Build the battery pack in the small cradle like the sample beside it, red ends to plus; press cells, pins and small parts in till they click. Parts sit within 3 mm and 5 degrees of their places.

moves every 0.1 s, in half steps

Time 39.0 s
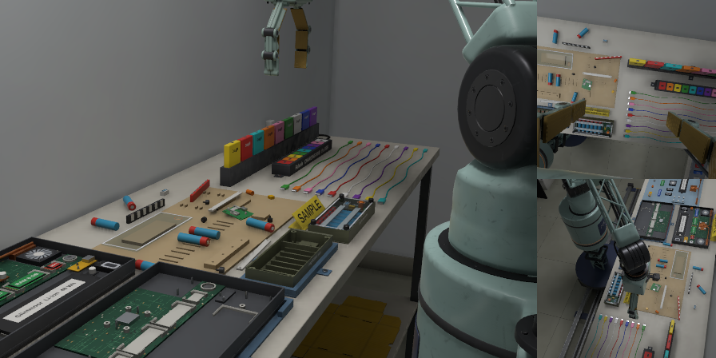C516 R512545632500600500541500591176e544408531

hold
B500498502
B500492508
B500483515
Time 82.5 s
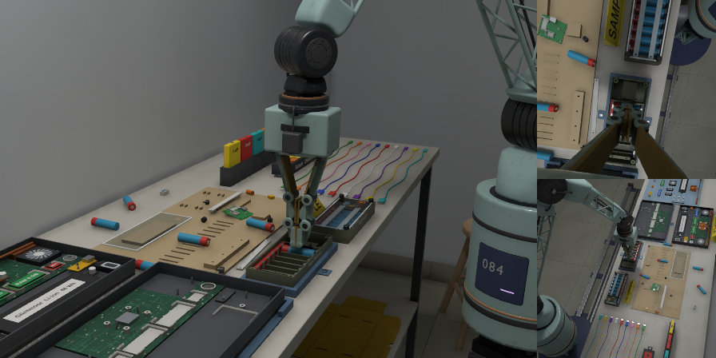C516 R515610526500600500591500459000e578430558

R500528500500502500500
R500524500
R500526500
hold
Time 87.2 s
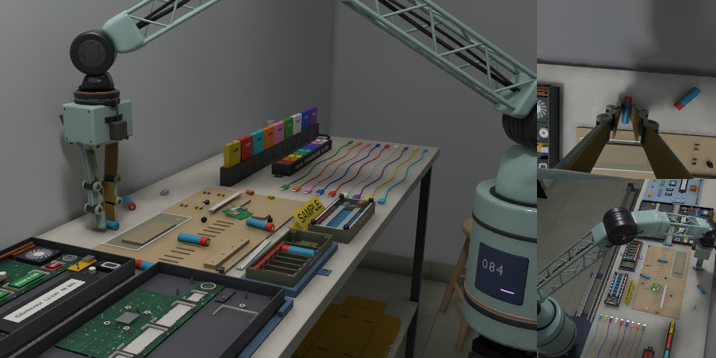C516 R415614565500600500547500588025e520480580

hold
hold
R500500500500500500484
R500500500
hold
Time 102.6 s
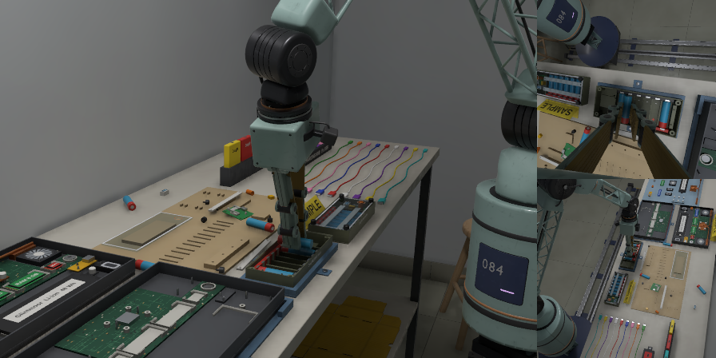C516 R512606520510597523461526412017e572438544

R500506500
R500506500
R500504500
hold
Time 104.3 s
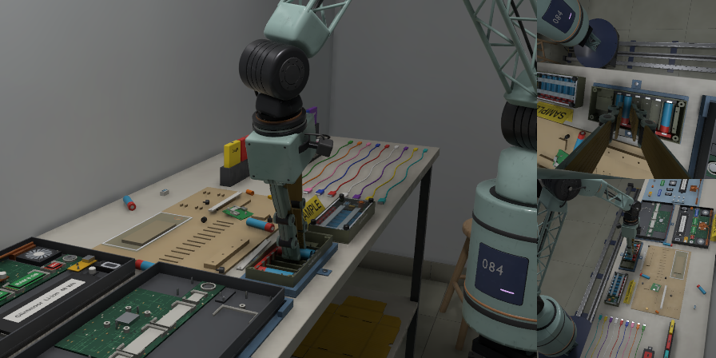C516 R512611520513597522460526412021e568442543

hold
hold
hold
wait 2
R500488500500514503500
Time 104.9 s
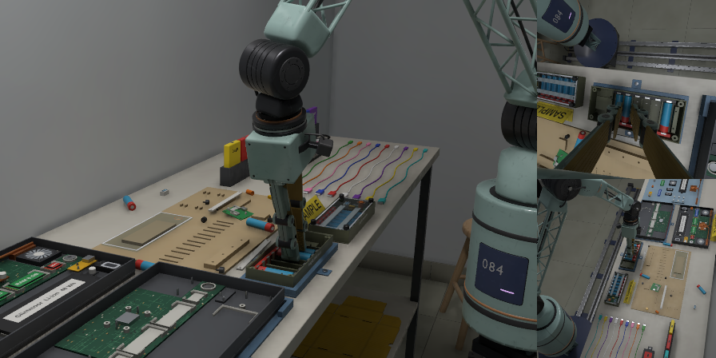C516 R512611520513597522460525412022e568441543

R500478500499532507478
R501482501497552508500
R501494501497570511500
R501500501496576513500
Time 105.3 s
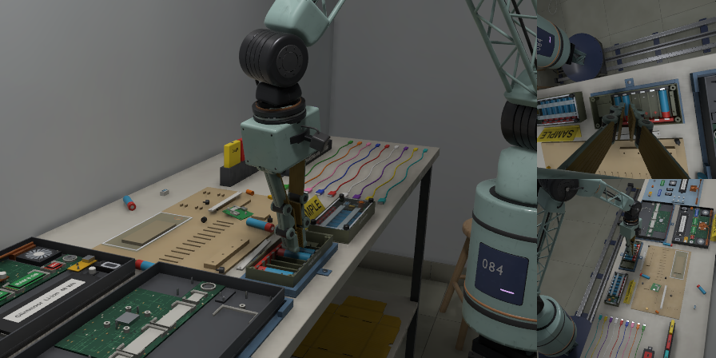C516 R512608520514598516429521433002e570438547

R504498501494578514500
R500498503496578516500
R500500503497576514500
R501498501496576513500
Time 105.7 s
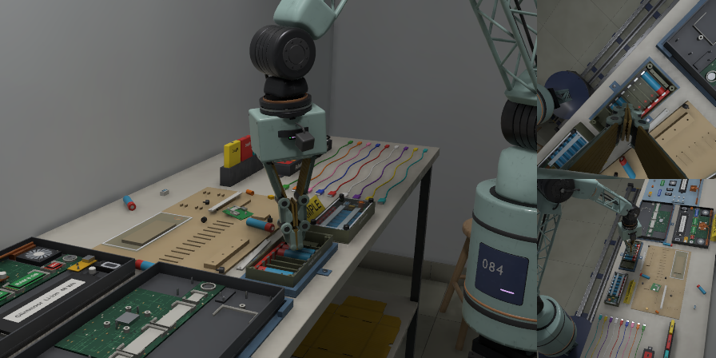C516 R513608521509599506402510486000e573434553

R503498503496576513500
R501504501496568513500
R500512500497556511500
R501518501499532507500
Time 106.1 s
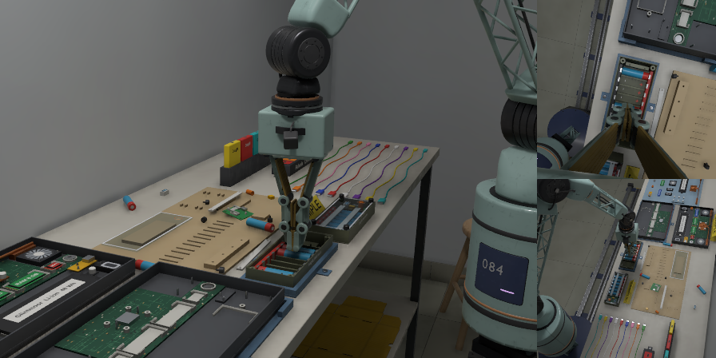C516 R513609521501600500407501537000e577431555

R500522500500510503500
R500526500
R500530500
R499532501
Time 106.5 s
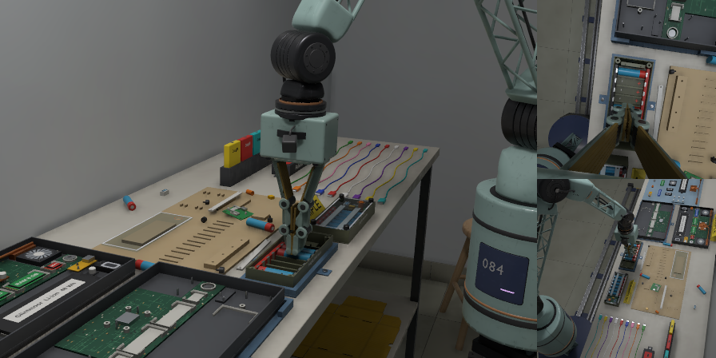C516 R513610521499600500409499541000e576432555

hold
hold
R500516500
R500498503500502500500
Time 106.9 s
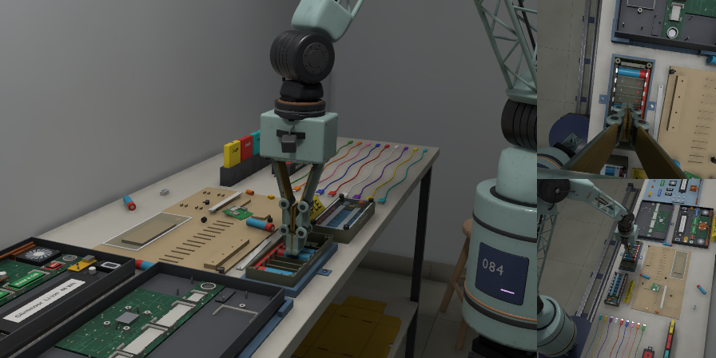C516 R513610521500600500409500541000e576432555

R497478511499512499500
R491460523496526499525
R484468541493548499500
R480488554493566499500
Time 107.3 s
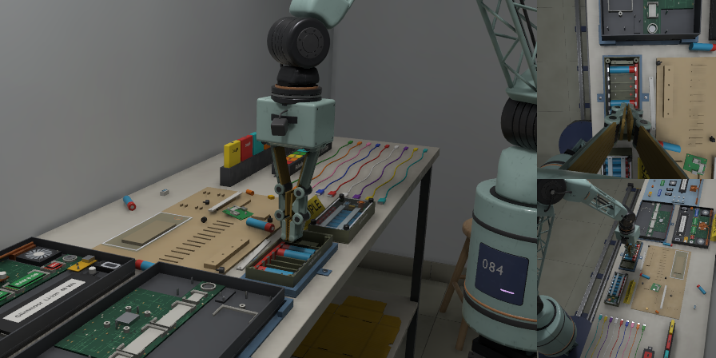C516 R511604526500600497420502560009e579429561

R478500561492574497500
R478498561493574499500
R477498562493574499500
R478498561493574499500
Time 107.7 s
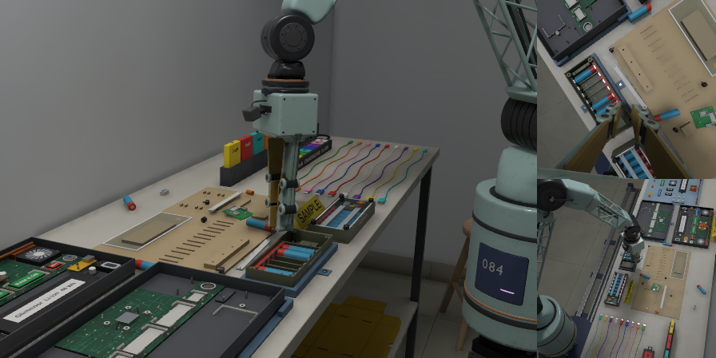C516 R506604539499600491465508593025e577427571

R478500561494574497500
R480500559494572497500
R478500558494570500500
R481498555494566500500
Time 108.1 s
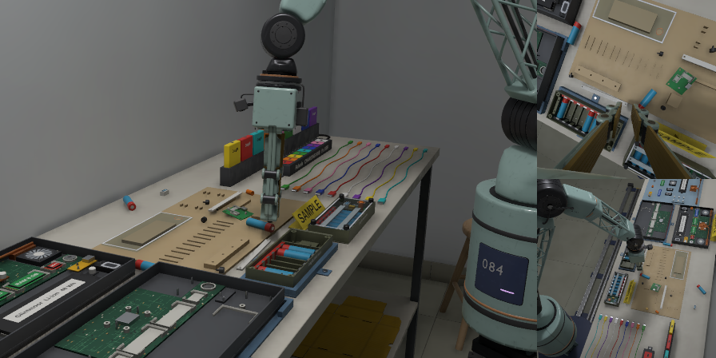C516 R502604553494599487521514597025e576426580

R483498545496556499500
R486500537499544499500
R490504527500532500500
R493504521500524500500
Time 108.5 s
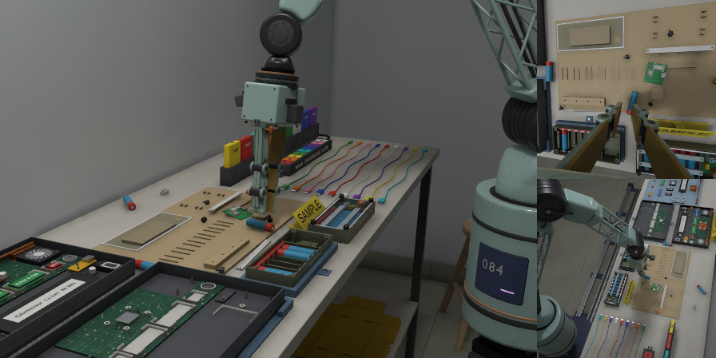C516 R498604561490599486554517582025e576426585

R497508514500516500500
R499510507500510500500
R499510504
R499508501
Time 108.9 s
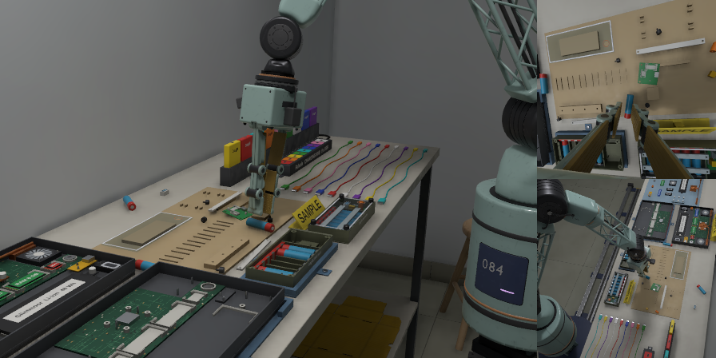C516 R498606563490598486561518577025e574426586

R500506500
R500504500
R500504500
hold
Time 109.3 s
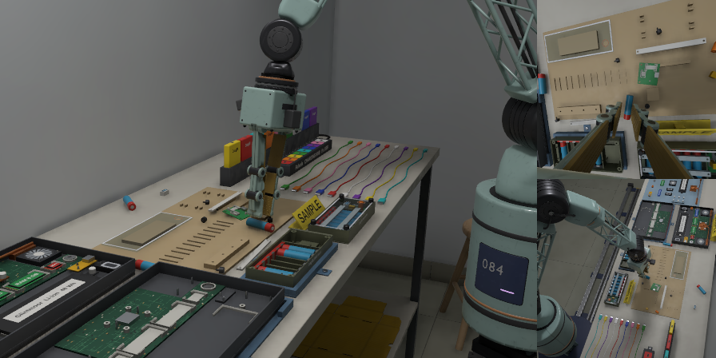C516 R498607563489598486561517577025e574427586

R500502500
hold
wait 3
R500512500500502500500
R501524501
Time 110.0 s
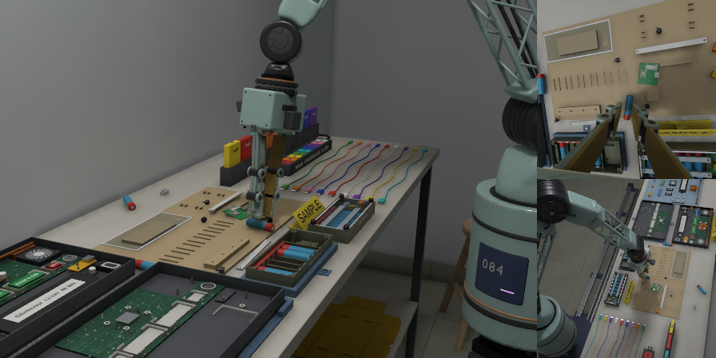C516 R498608564489598486561517577025e573427585

R501530501
R500522500
R500512500
hold
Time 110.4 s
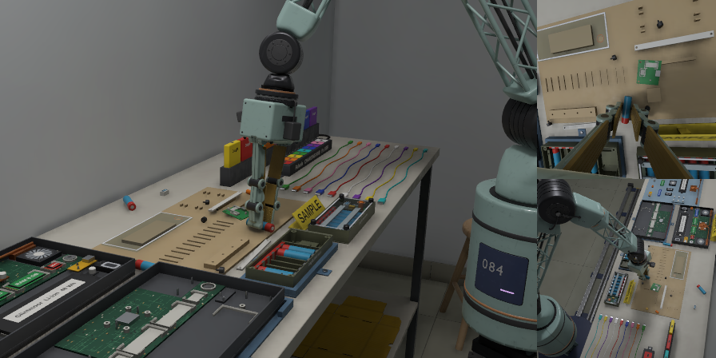C516 R498613564489598486562517577025e569430585

hold
R500500500500500500484
hold
hold
hold
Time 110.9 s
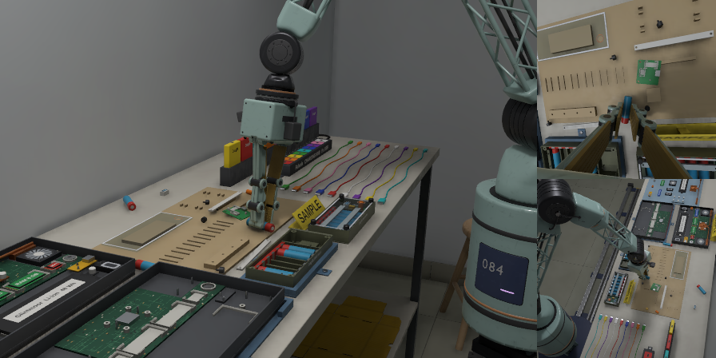C516 R498613564489598486562517577017e569430585

hold
hold
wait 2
R501482496501492501500
R501464490503482500500
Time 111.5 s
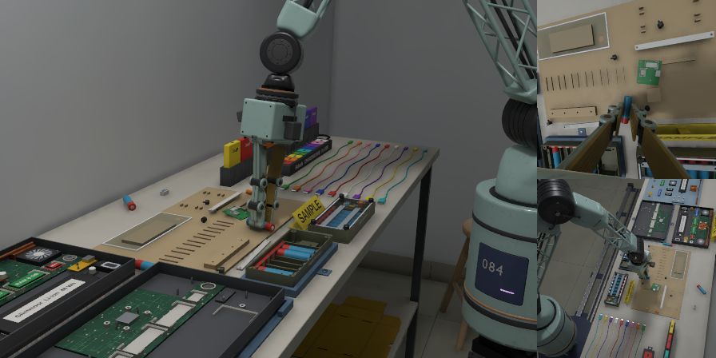C516 R498612563489598486560517578017e570429585

R504464479506458500500
R506482469506434500500
R510492462506422500500
R510494462506422500500
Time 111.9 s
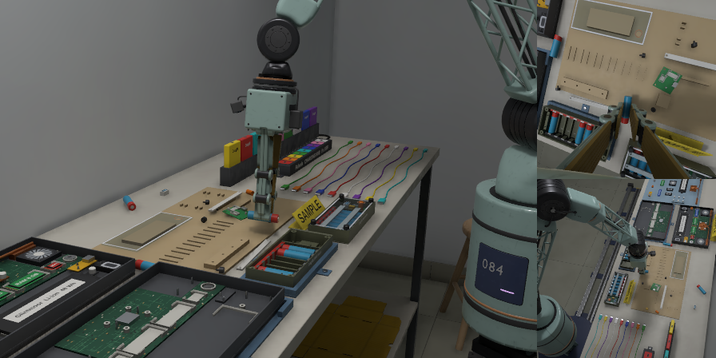C516 R499606557494599487519513597017e573428582

R509496460506422500500
R509496463504422499500
R509494463504422499500
R507494462504424499500
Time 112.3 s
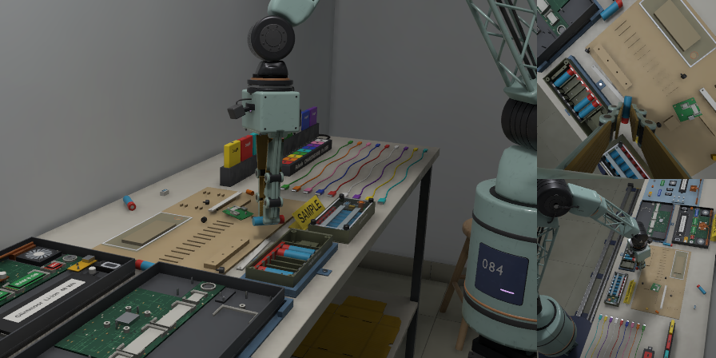C516 R501605549502600491460509591017e572429576

R509494460504424499500
R509496460503422497500
R510496462501424496500
R510496462503424494500
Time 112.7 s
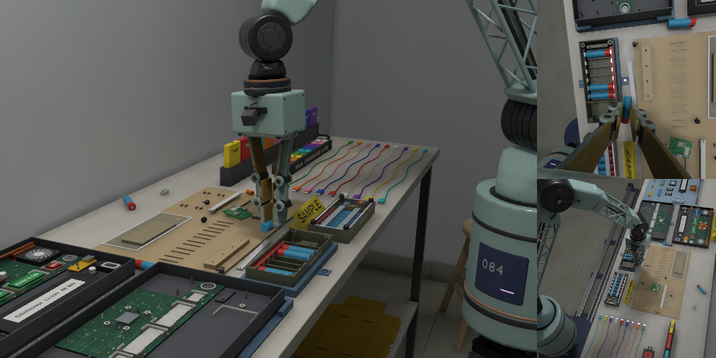C516 R503604540507600497416508553017e571431568

R509494460503422494500
R510494459503422494500
R510496459503424494500
R509496460503426494500
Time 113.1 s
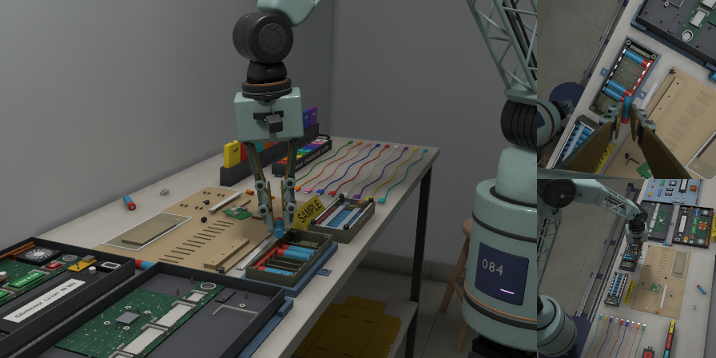C516 R506603531511599506401511496017e571433560

R510496462503424492500
R512496460503424489500
R510494459503424489500
R510496459503426489500
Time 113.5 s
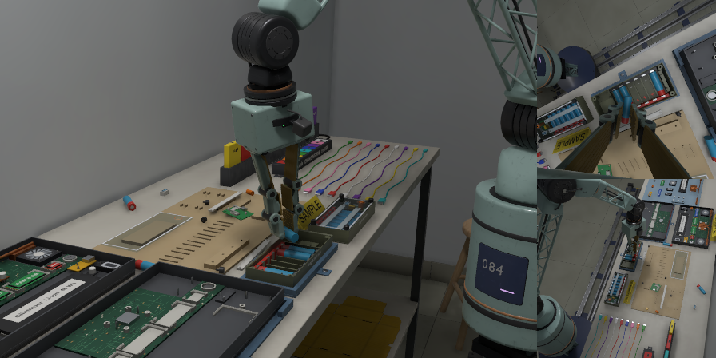C516 R508602522512598515421519442017e572436551

R510498465503436489500
R509504472503448492500
R504508479501462493500
R504514484501472496500
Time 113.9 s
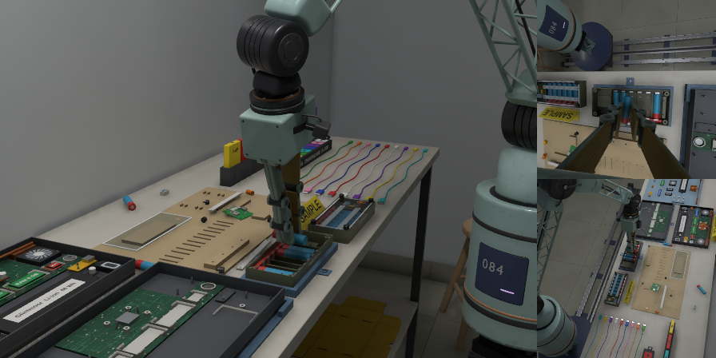C516 R510602516511597523453525416017e572439543

R503516492500484497500
R503514497499492499500
R500512500
R500510500
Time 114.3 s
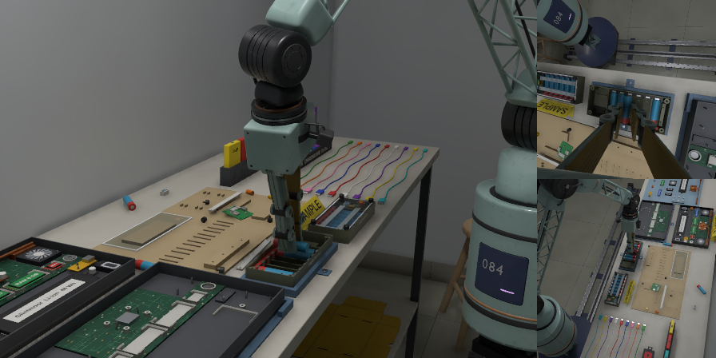C516 R510605515511597524460526412017e571441541

R500506500
R500504500
R500504500
hold
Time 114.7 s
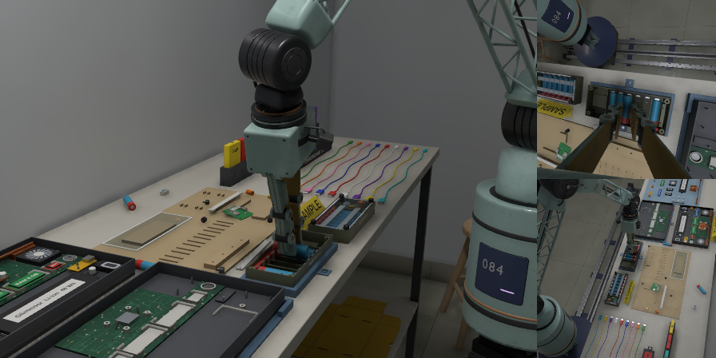C516 R510607515511597523460526412017e570441541

hold
hold
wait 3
R499504501
R499508501
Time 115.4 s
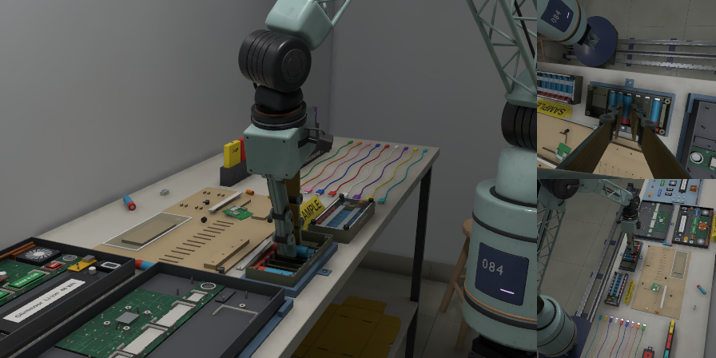C516 R510607515511597523460526412017e570441541

R500512503
R501514501
R500516500
R499514499500500500510
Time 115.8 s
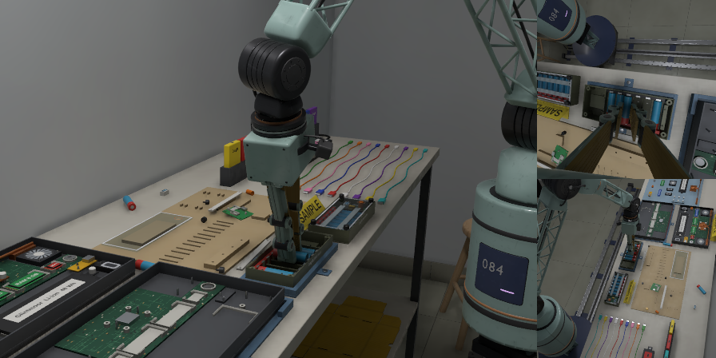C516 R510611515511597524460526412017e569443540

R499508499500500500505
R500502500
hold
hold
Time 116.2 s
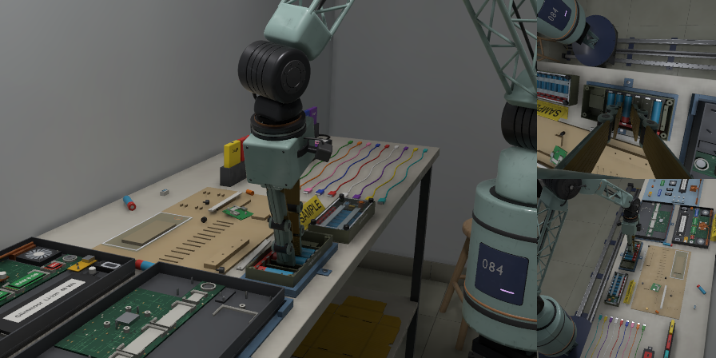C516 R510611515511597524460526412022e568443540

hold
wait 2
R500488500499514501500
R500478500499532504478
R500482503496552510500
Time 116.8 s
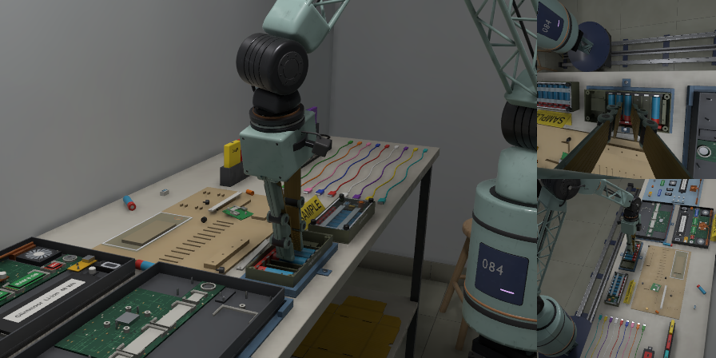C516 R510608515512597521445524420022e569442541

R501496501496570513500
R503500503496576513500
R501500501493576513500
R503500503493576513500
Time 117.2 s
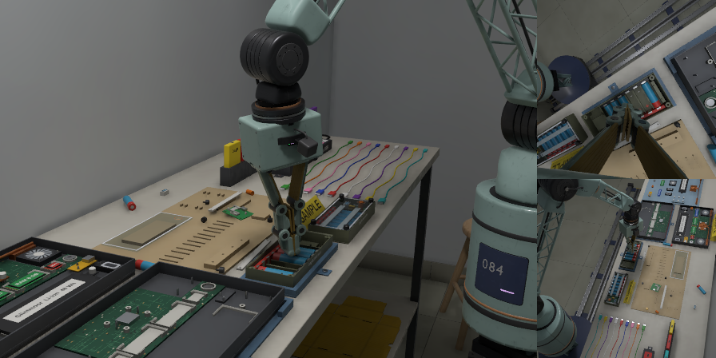C516 R510608516510599510408513463000e570438547

R501498501494576514500
R501500501496576513500
R501500504496576513500
R500502503496570513500
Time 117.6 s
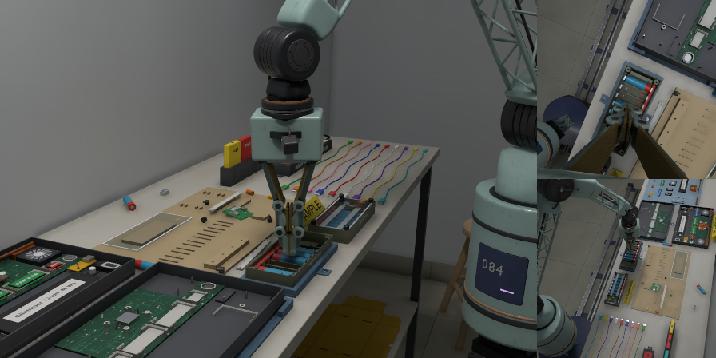C516 R511608516504600502402503521000e574435551

R501504501494560511500
R500516500497534506500
R500524500
R501526499500500500500
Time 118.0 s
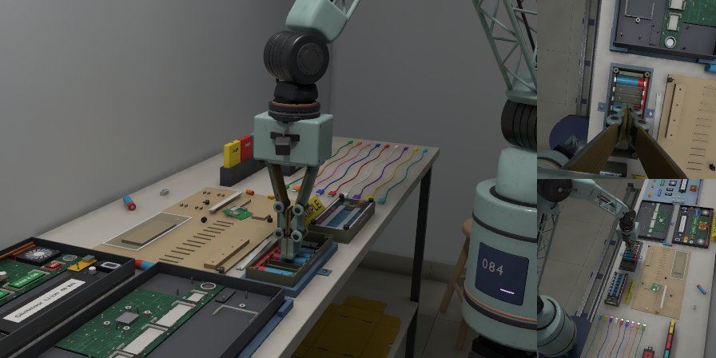C516 R511610516500600500409500541000e575433552

R500532500
hold
R500534500
hold
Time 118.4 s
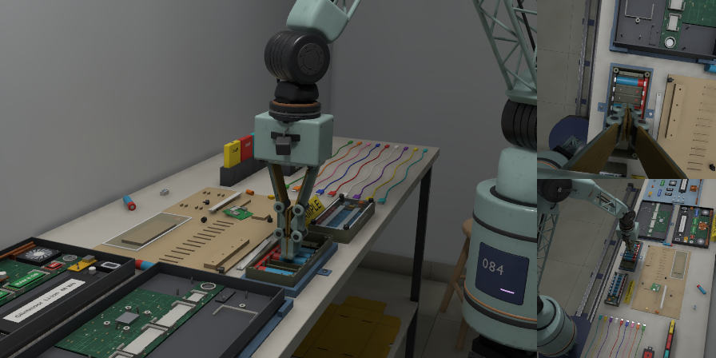C516 R511610516500600500409500541000e575434552

hold
R501516499
R499498501500502500500
R486476514500510500500
R469460531496522501525
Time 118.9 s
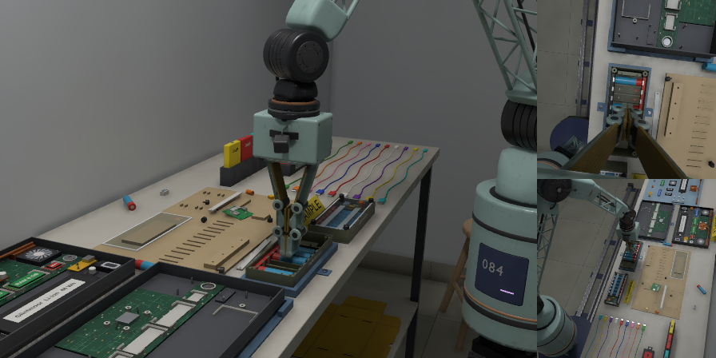C516 R509608517500600500410500545000e576433554

R447470552493538501500
R429490567491552503500
R420502576491558503500
R422500577493558504500
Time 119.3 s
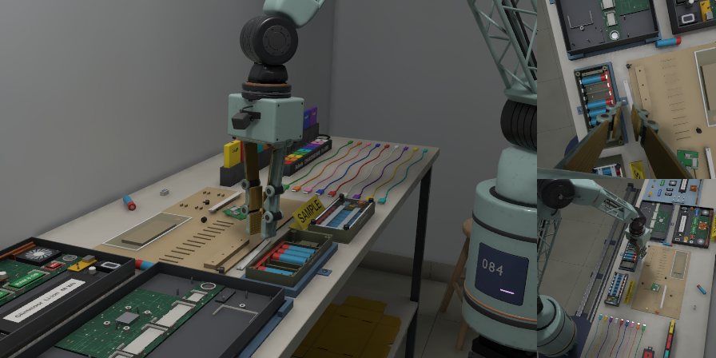C516 R495605531498600494432503574025e571432565

R420498576493558504500
R422500577493560504500
R422502577493558504500
R420500576491558506500
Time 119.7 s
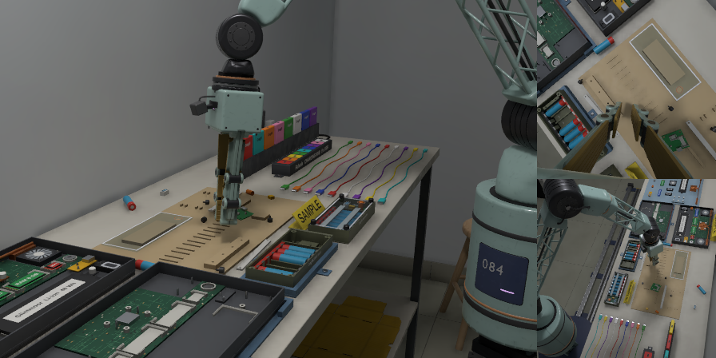C516 R478605548493599489471508595025e563435576

R420500576491558506500
R422500577491558506500
R420502576491560506500
R422500577490560504500
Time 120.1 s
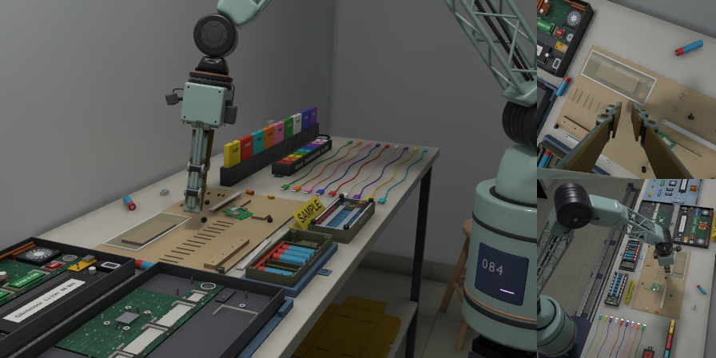C516 R461604565486598486516516597025e556439586

R420500576490558504500
R420500576490558504500
R420498576489558506500
R420502576489558506500
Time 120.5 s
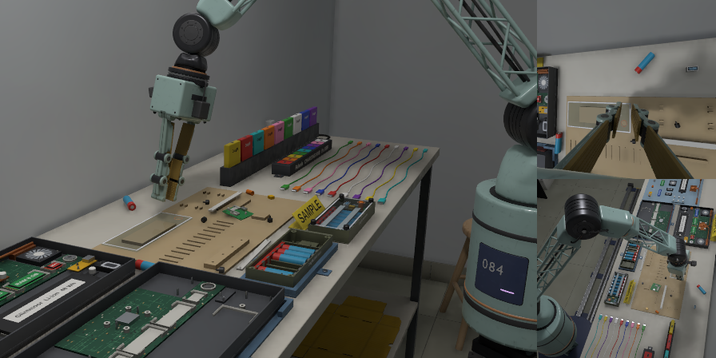C516 R443604582479597485556524579025e549444596

R423502570489556506500
R430500563489550506500
R445500552491540506500
R457500539494530506500
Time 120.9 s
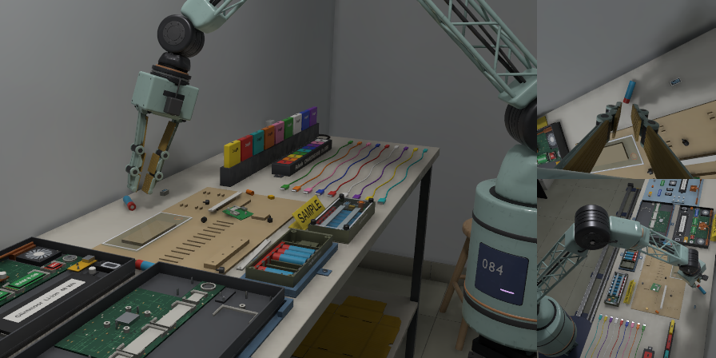C516 R428604596473595485581531550025e543450604

R469502528496522504500
R476504521499518504500
R486506511499512504500
R491508506500506503500
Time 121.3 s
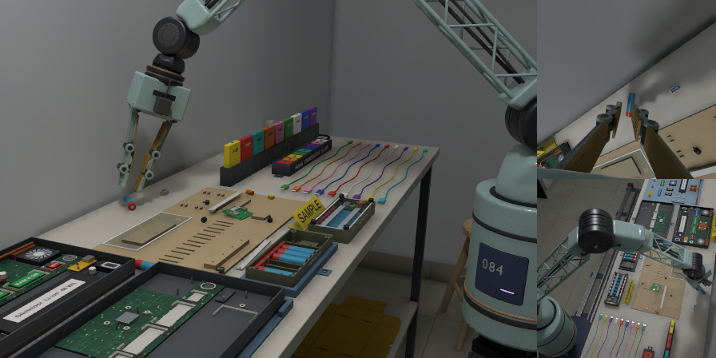C516 R423605601469594486586534538025e541452606

R496510504
R499510501
R500508500
R500506500500502500500
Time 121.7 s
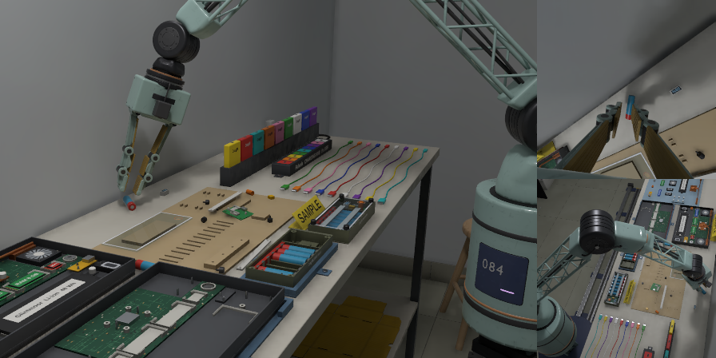C516 R422607602469594487586534537025e540453607

R501504499
R500504500
hold
R500500500
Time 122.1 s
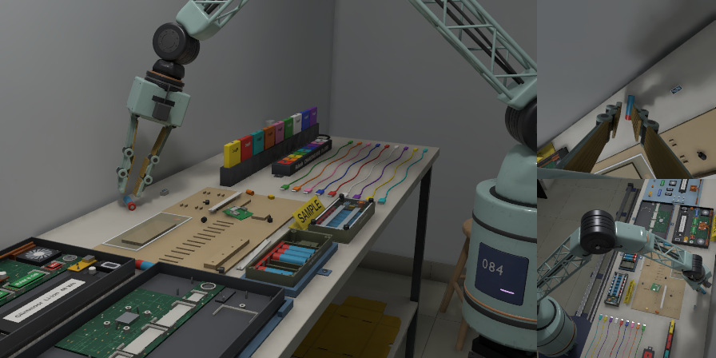C516 R422608602469594487587534536025e540454606

hold
hold
hold
R500510500
R500520500
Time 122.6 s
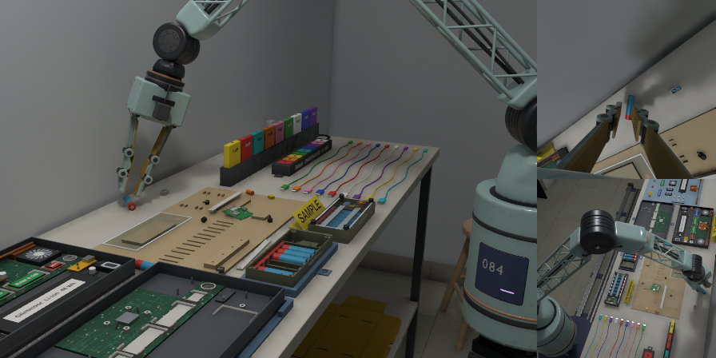C516 R422609602469594487587534536025e539454606

R500524500
R500520500
R500516500
R500514500
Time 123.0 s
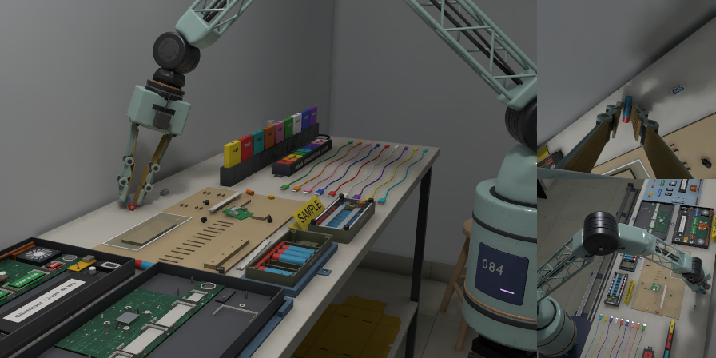C516 R422613602469594487587534536025e537456607

R500508500
hold
hold
R500500500500500500484
hold
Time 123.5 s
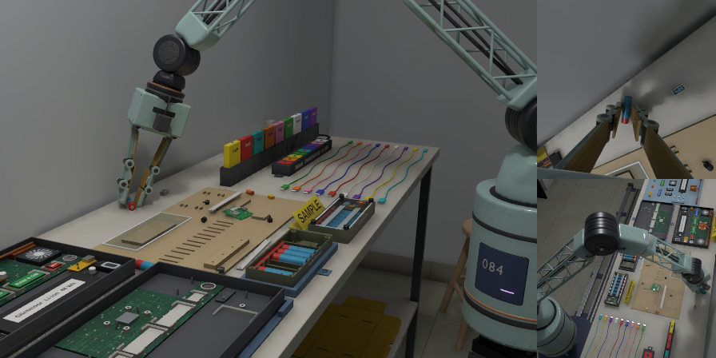C516 R422614602469594487587534536025e537457607

hold
hold
hold
hold
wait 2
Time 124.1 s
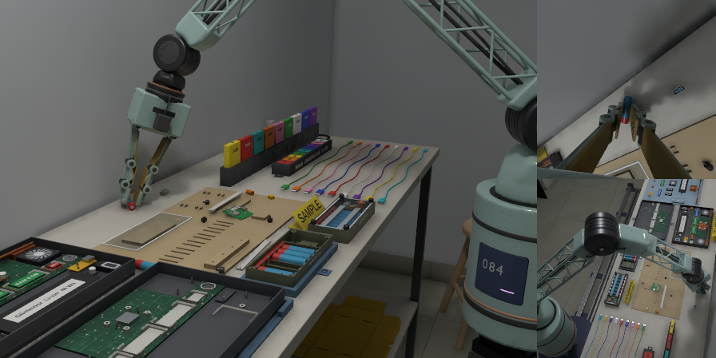C516 R422614602469594487587534536017e537457607

R501482499500498500500
R507464493503492500500
R527462470508466500500
R546476449516440499500
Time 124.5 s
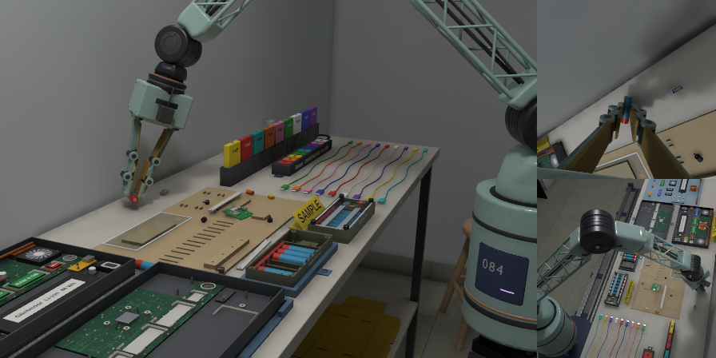C516 R425609599470594486582533547017e540453605

R556488440518428496500
R558492440518426496500
R558496437517422494500
R558496437516422496500
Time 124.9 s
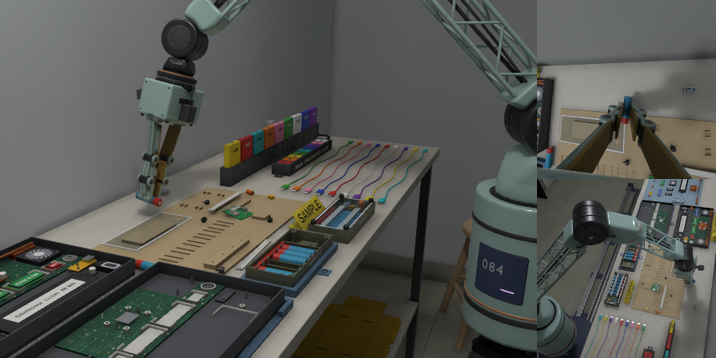C516 R437607585478597486542522588017e545448598

R558496437514422494500
R560496438514424494500
R560498438514424494500
R560496435513422496500
